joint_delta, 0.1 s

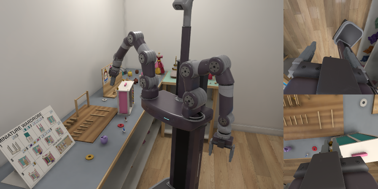R joints 89 6 29 101 18 33 -54, 101 -588 272, 17 -22 -96, -77 -64 1, 14. L joints 95 -15 73 113 0 9 -76, 43 374 107, 0 0 -100, 33 -94 0, 94. Torso joints 764. Base. Camera 989 863 867, -59 -71 -38, -77 64 -1

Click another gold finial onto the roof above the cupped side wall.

R555426511567510517429486 L500500500500500501499500 B500500500
